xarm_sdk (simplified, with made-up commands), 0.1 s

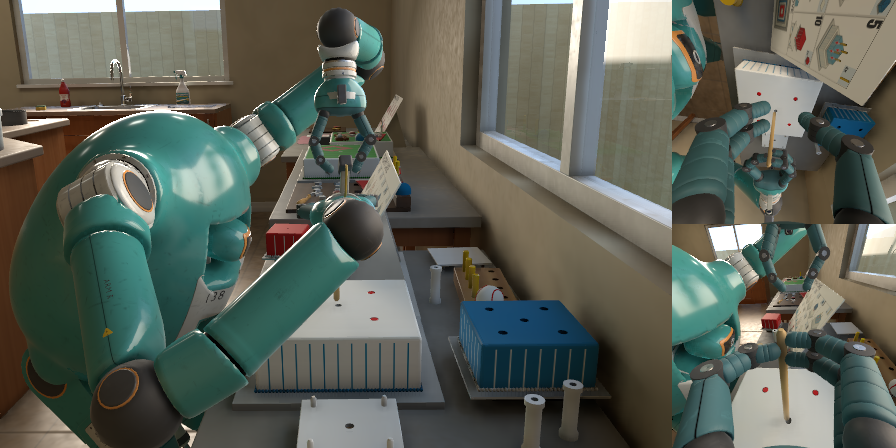R 368 -62 259, -35 93 -11, 94 35 0, 3, tips 0 -12 129, 12 9 130, -12 8 131. L 340 75 301, 7 -20 -98, 93 36 0, 31, tips 0 25 146, 12 -23 146, -12 -23 146. Base. Camera 623 -939 474, -27 93 -26, 96 28 -2
right.set_servo_cartesian([368.1, -61.7, 258.7, -179.7, -83.7, 110.5])
right.set_gripper_position(20)
right.move_thumb(0.0, -11.9, 128.7)
right.move_index(11.5, 8.6, 130.3)
right.move_middle(-11.5, 7.9, 130.6)
left.set_servo_cartesian([339.8, 74.7, 301.0, -179.8, 12.1, 111.0])
left.set_gripper_position(206)
left.move_thumb(0.0, 24.7, 145.5)
left.move_index(11.5, -22.7, 146.3)
left.move_middle(-11.5, -23.3, 146.5)
base.move(0.0, 0.0, 0.0)

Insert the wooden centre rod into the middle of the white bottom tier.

right.set_servo_cartesian([370.3, -62.3, 254.7, -183.7, -83.7, 114.5])
right.set_gripper_position(0)
right.move_thumb(0.0, -0.6, 122.0)
right.move_index(11.5, -0.4, 124.7)
right.move_middle(-11.5, -1.9, 125.2)
left.set_servo_cartesian([340.0, 74.9, 300.9, -179.8, 12.1, 111.0])
left.set_gripper_position(207)
left.move_thumb(0.0, 25.2, 145.8)
left.move_index(11.5, -22.6, 146.3)
left.move_middle(-11.5, -23.4, 146.2)
